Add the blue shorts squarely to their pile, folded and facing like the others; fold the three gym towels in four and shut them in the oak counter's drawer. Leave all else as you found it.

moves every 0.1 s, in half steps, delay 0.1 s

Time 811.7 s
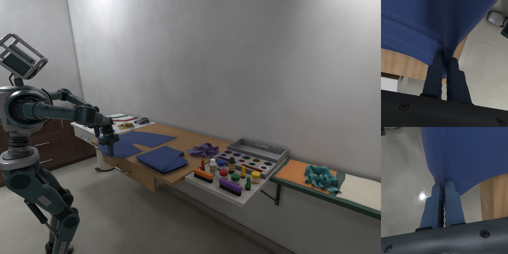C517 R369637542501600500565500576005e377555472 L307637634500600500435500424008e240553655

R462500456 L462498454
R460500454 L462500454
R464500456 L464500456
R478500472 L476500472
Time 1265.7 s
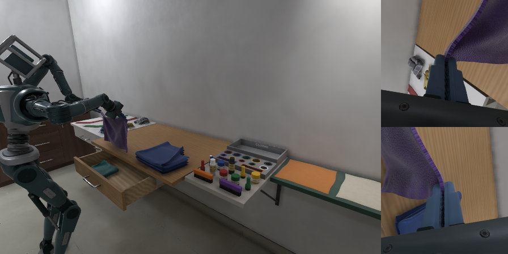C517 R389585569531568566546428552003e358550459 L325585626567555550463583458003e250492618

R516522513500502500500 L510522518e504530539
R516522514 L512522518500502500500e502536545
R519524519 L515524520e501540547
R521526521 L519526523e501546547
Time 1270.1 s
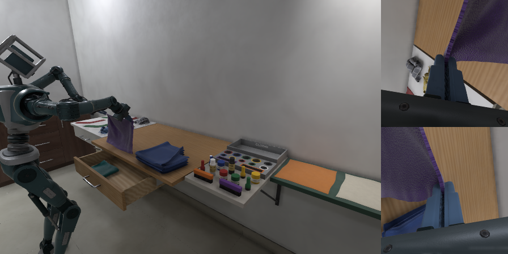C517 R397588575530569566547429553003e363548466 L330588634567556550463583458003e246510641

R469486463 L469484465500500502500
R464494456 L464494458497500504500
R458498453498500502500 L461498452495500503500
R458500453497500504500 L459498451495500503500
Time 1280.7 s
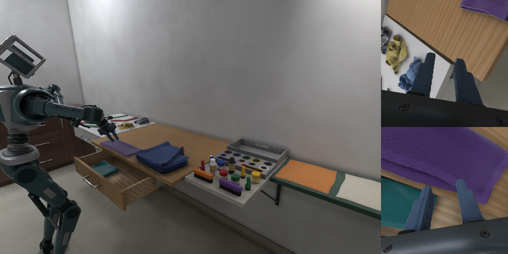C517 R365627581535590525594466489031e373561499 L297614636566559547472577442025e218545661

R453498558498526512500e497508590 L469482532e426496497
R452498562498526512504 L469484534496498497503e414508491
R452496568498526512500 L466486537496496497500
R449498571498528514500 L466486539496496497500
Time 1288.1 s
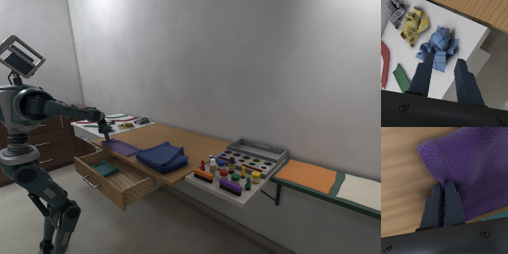C517 R331648630523597489573475436005e340577567 L273604664567557547482574435028e165549646

R493502507505500507515
R493500507505502507500
R493500507505502505511
R493500505505500505500
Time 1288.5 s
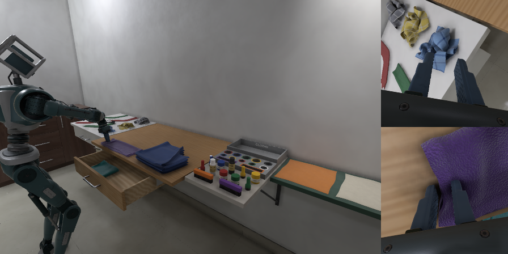C517 R329648631520598491573480435020e340577566 L273604664567557547482574435028e165549646

R495498503505500507509
R498492502505500507500
R500486502503500505508
R500478500504500503500
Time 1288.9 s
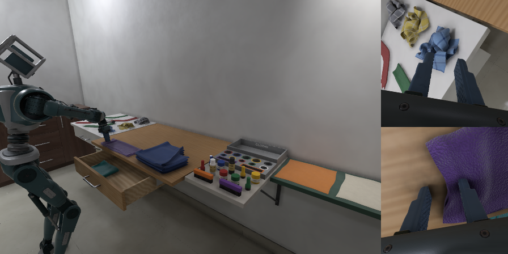C517 R328647632515599495574485434037e342578565 L273604664567557547482574435028e165549646

R500474500504500503500
R500482500
hold
hold
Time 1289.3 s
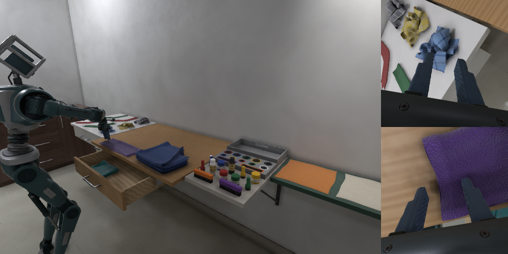C517 R328643632514599498574488434045e344576564 L273604664567557547482574435028e165549646

R502508498500500500496
R505516497500500500493
R507520495
R507518497
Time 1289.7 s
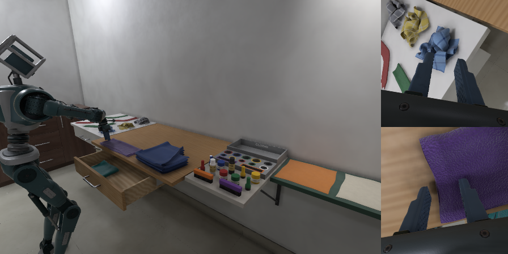C517 R329645632514599497574488434038e344577563 L273604664567557547482574435028e165549646

hold
R500504500
hold
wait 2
R500504500
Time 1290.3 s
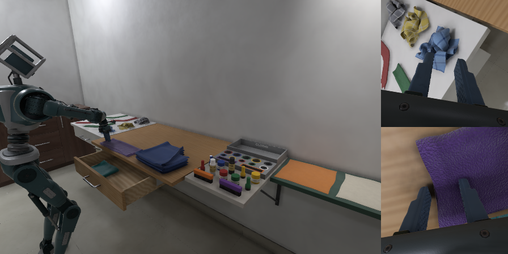C517 R329647631514599497574488434038e344578563 L273604664567557547482574435028e165549646

R500506500498500500500
R500508500
R500508500
R500508500
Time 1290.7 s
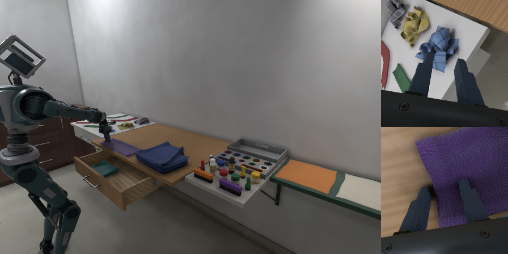C517 R330648631514599496574487434039e343578563 L273604664567557547482574435028e165549646

R500508500
R500500500
hold
hold
hold
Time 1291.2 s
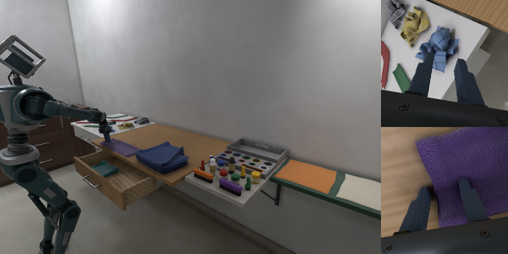C517 R330648631514599497574487434039e343578563 L273604664567557547482574435028e165549646

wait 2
R500502500500500500495
hold
R500504500500500502494
hold
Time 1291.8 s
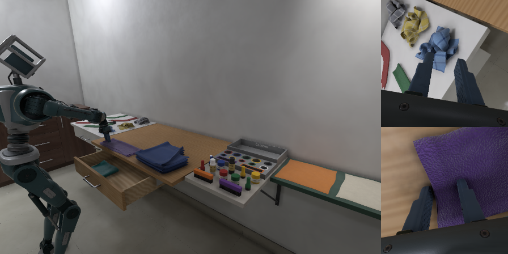C517 R330648631514599496574487434034e343578563 L273604664567557547482574435028e165549646

R498504500502500500496
hold
R498506500500500500495
hold
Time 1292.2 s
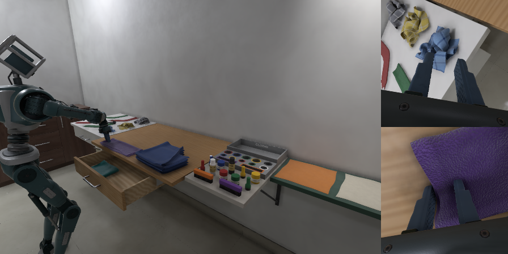C517 R330648631514599497574487434026e344578563 L273604664567557547482574435028e165549646

R498506500500500502496
hold
R500506502500500502497
hold
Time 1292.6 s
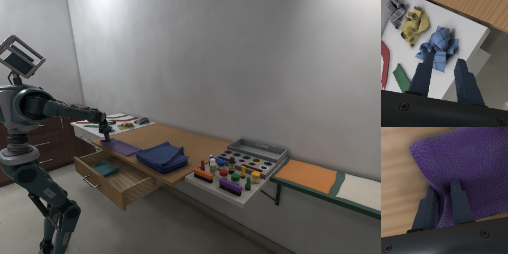C517 R330648631514599496574487434018e343578563 L273604664567557547482574435028e165549646

R498504502502500500497
hold
R500506500500500500496
hold
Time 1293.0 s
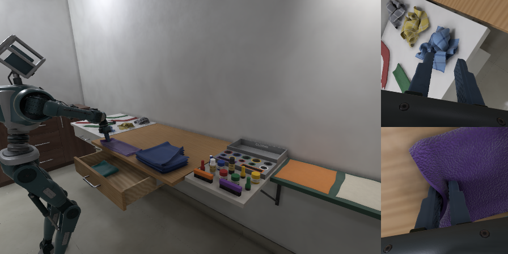C517 R330648631514599497574487434013e343578563 L273604664567557547482574435028e165549646

R498506500500498502497
hold
hold
hold
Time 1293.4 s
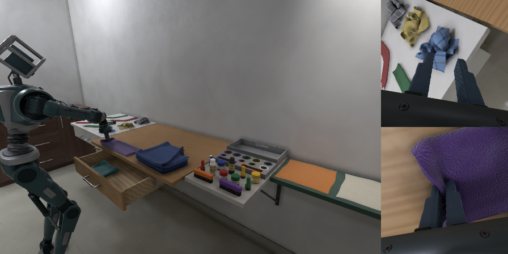C517 R330648631514599496575487435006e343578563 L273604664567557547482574435028e165549646

hold
hold
hold
R500504500
hold
R500506500
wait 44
R502492498502500500500
R503480496506502501500
R505474493506502501490
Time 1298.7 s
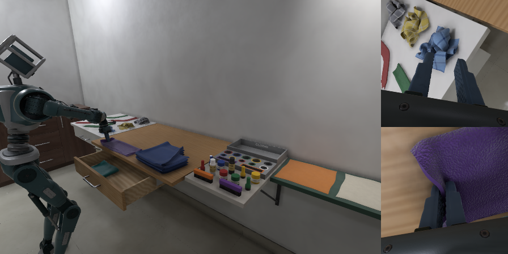C517 R330648631514599497575488435006e344578563 L273604664567557547482574435028e165549646

R509472491506500501500
R511470492
R511470492504500501500
R514468488506500501500
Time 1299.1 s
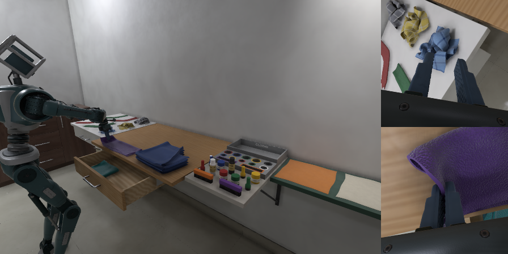C517 R331642629513599501574491434005e349576559 L273604664567557547482574435028e165549646

R516468484506500503500
R521468483505500505500
R523468483505500505500
R527468480506500503500
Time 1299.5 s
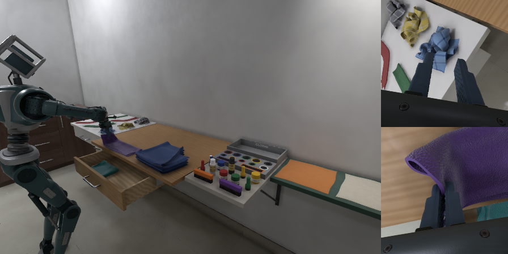C517 R335635626511599505575495434005e355573554 L273604664567557547482574435028e165549646

R526468477504500503500
R516480484
R507494495
R502500500500500500500
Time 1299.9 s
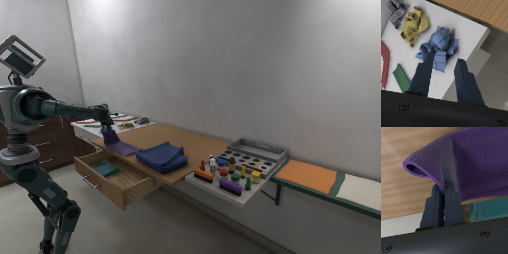C517 R340629622509599508575498433005e360570548 L273604664567557547482574435028e165549646

R500500502
hold
hold
hold
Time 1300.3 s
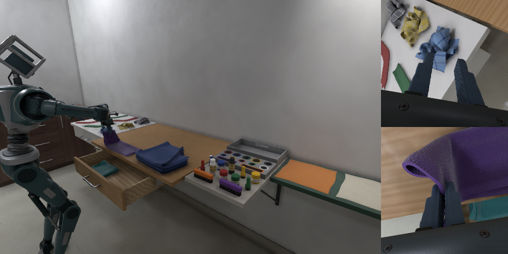C517 R340629622509599508575498433005e360570548 L273604664567557547482574435028e165549646

hold
R514486488504500503500
R528472478505500505500
R534466473507500505500
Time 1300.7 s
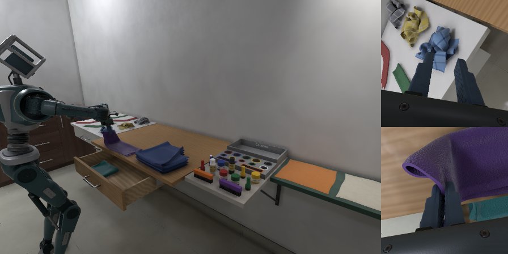C517 R341628621509599509575499433005e361570546 L273604664567557547482574435028e165549646

R535470471507498505500
R537474471505498505500
R539478469505500505500
R541482468507500507500
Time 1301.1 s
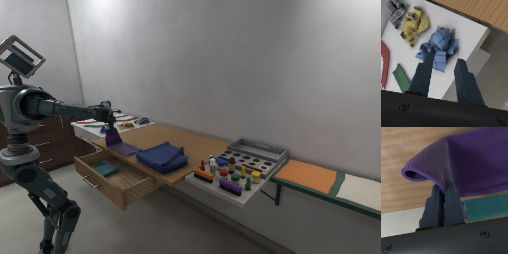C517 R349621615505599514575505434004e367568536 L273604664567557547482574435028e165549646

R542484464507500507500
R544486462507500507500
R544486462507500507500
R544490462507500507500
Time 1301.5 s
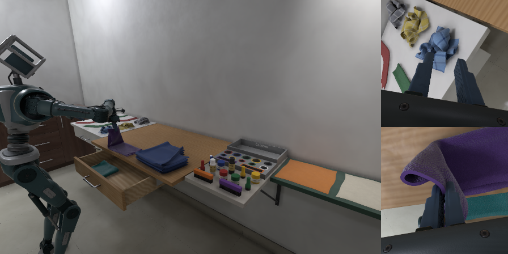C517 R356618608502598518575511434004e371566524 L273604664567557547482574435028e165549646

R544494462507500505500
R541500466507500505500
R539504467507500507500
R539508467507502507500
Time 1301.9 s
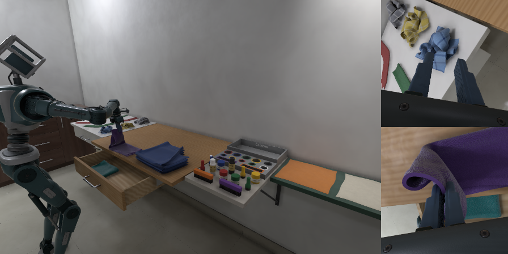C517 R366616600498597523574517435004e373566512 L273604664567557547482574435028e165549646

R539512469505502507500
R537516471505500507500
R534518473507500507500
R533520470505500507500
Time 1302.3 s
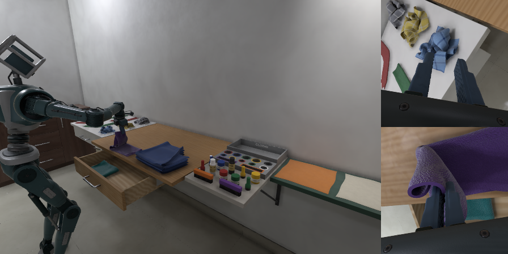C517 R375618593492596528573525436004e373566503 L273604664567557547482574435028e165549646

R530520472505500505500
R530522476505500505500
R528526478503500505500
R525532479503500505500
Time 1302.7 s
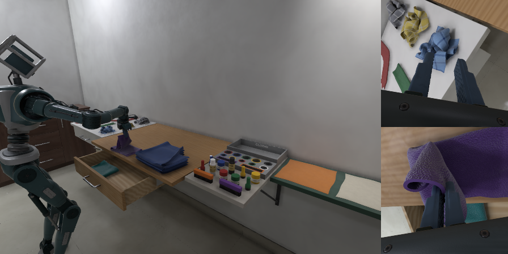C517 R382623587488594532572530437004e372567497 L273604664567557547482574435028e165549646

R523534479504500503500
R523538481504500503500
R521538483504500503500
R512524490
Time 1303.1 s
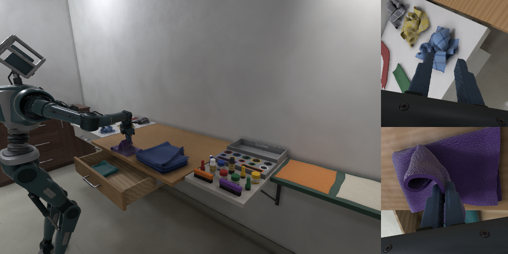C517 R387630582486593534571533438004e371569494 L273604664567557547482574435028e165549646

R505508497
hold
R500500500500500502500
hold
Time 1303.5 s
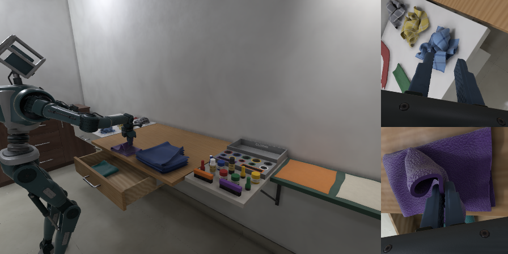C517 R389633581486593535571534438004e370570493 L273604664567557547482574435028e165549646

hold
hold
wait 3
R505512495
R512524490500500502500
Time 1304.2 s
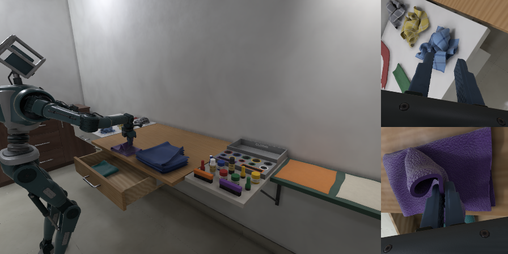C517 R389633581485593534570534438004e370570493 L273604664567557547482574435028e165549646

R514528486
R514524488498498502500
R512524490498498502500
R509524493
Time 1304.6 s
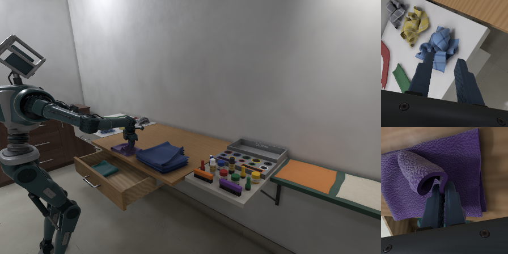C517 R392638579484593533570534438004e370572494 L273604664567557547482574435028e165549646

R507520493498500502500
R507514493498500502510
R509508493496500499508
R509502493495500495514
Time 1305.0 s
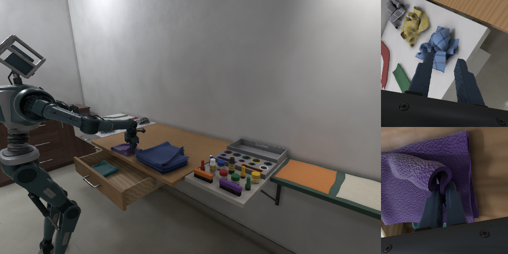C517 R393643577483593532570534438011e370573495 L273604664567557547482574435028e165549646

R507498495493500493500
R507498493493500493519
R507500495493498493500
R507502493493498495516
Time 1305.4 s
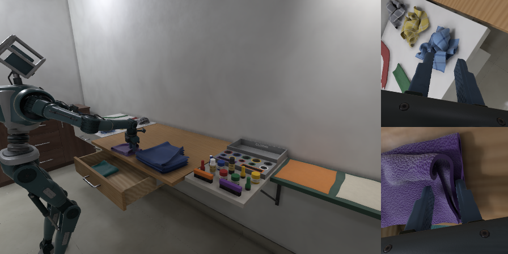C517 R395643576486595528571529436030e370572495 L273604664567557547482574435028e165549646

R507500493493500495500
R509496493493500493500
R509488493495500493500
R509478491495500493500
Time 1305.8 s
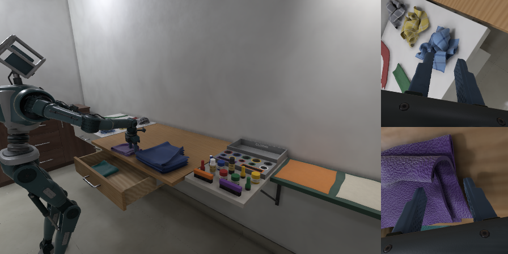C517 R397643574491597522573521436050e371572496 L273604664567557547482574435028e165549646

R509468491493500493500
R507462495493500493500
R500466498
R495472503e504484499
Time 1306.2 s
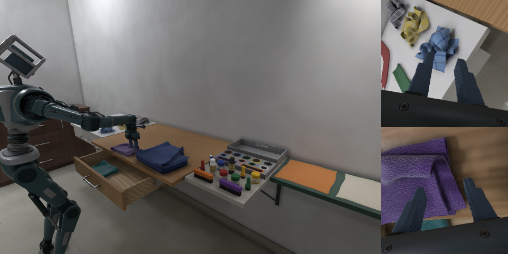C517 R399636573496598518574515435050e371569495 L273604664567557547482574435028e165549646

R488476510
R484480516
R488488510
hold
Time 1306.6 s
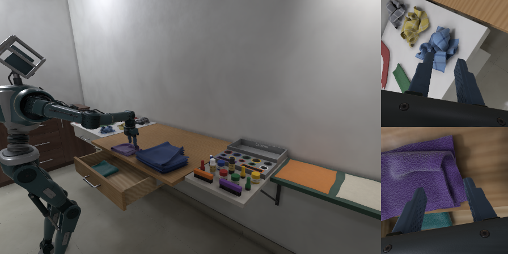C517 R397631574497598517574514435050e372566496 L273604664567557547482574435028e165549646

hold
hold
R500514498501500504500
R501528494505500509500
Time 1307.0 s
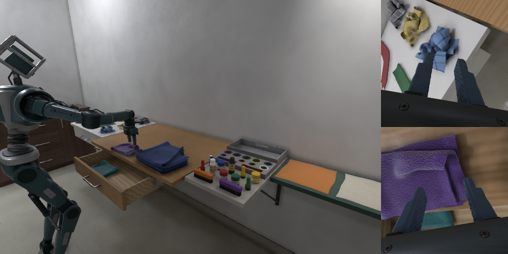C517 R396631575496598517574514435050e372566496 L273604664567557547482574435028e165549646

R499534492507500509500
R501534492505500509500
R501532492505500509500
R499532494505498509500
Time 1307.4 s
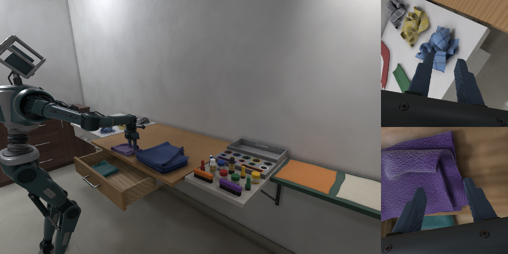C517 R396638573489597521573522435050e371569495 L273604664567557547482574435028e165549646

R499532492505498509500
R501530494505500509500
R501518496
R500506498502500502500
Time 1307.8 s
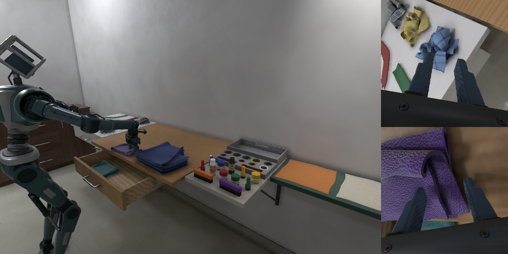C517 R396644572483596524572529437050e370572495 L273604664567557547482574435028e165549646

hold
hold
R500500500
R500504500
R500508500
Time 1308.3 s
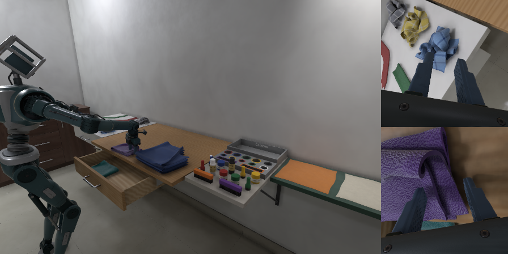C517 R396644572482595525572530437050e370572495 L273604664567557547482574435028e165549646

R500510500
R500508500
R498508500
R498510500
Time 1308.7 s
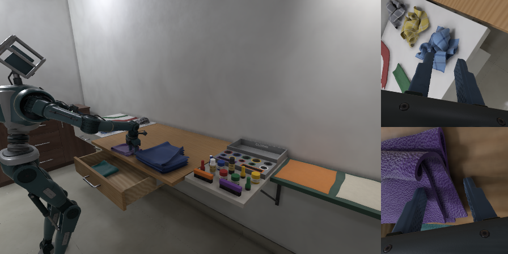C517 R396646572483595525572530437050e370573496 L273604664567557547482574435028e165549646

R500510500
R500500500
hold
hold
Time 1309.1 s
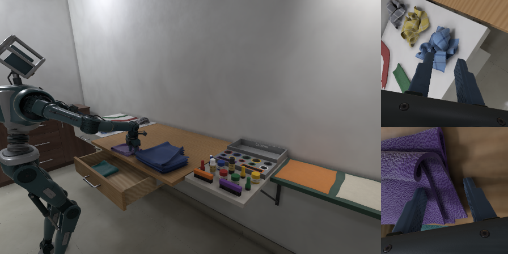C517 R396647571483595525572529437050e370573496 L273604664567557547482574435028e165549646

hold
hold
hold
R494486501495500493490
R487472504490500488480
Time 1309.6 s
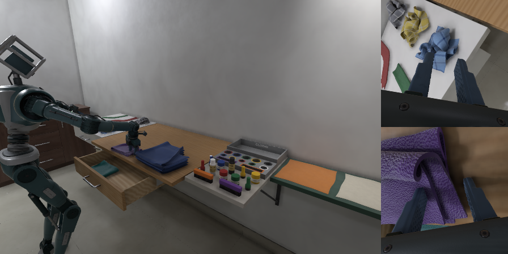C517 R396647572483595525572530437050e370573496 L273604664567557547482574435028e165549646

R485472506488500486500
R485484508490500488479
R482496512491500491500
R477506517491500491479
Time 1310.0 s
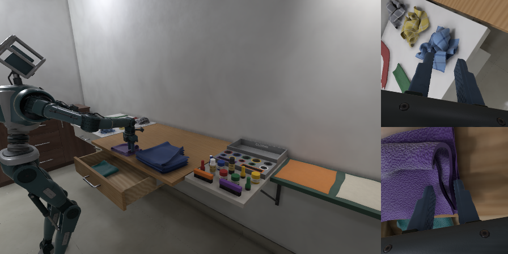C517 R393642573491598517574518435021e371570496 L273604664567557547482574435028e165549646

R477510517491500491500
R484512514493500491500
R498510514
R508508515
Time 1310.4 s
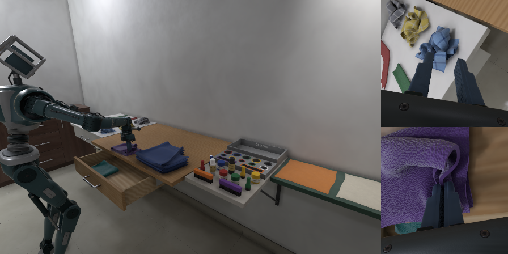C517 R389643576498599511575509434003e371571499 L273604664567557547482574435028e165549646

R517506519
R519506523
R519502523
R517500519
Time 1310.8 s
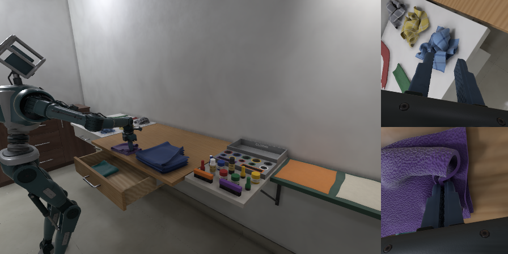C517 R392645580498599511575509434003e371573504 L273604664567557547482574435028e165549646

R518500517
R518498517
R518498515
R516498516
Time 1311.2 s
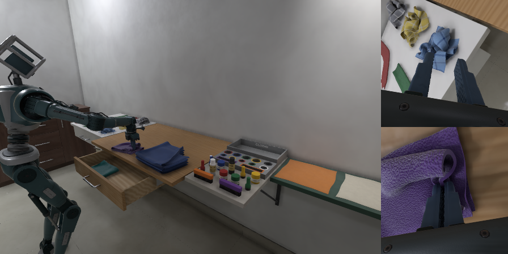C517 R395644584498599511575509434003e371573509 L273604664567557547482574435028e165549646

R518500517
R517500519
R517500519
R515500518
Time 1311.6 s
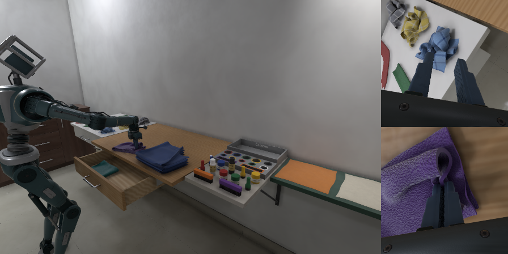C517 R399644587498599511575509434003e371573514 L273604664567557547482574435028e165549646

R514502512
R513498508500500500510
R510486501502500502507
R504472499503500505511
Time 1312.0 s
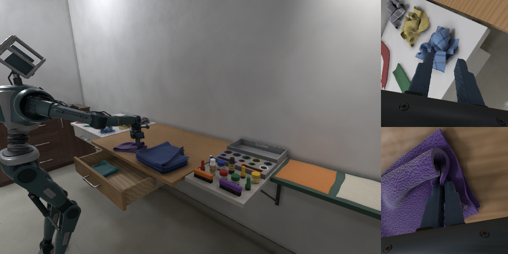C517 R402644590498599511575509434004e370573519 L273604664567557547482574435028e165549646

R503466494503500505500
R503466490505500505517
R500478484505500505500
R495490477507500507511
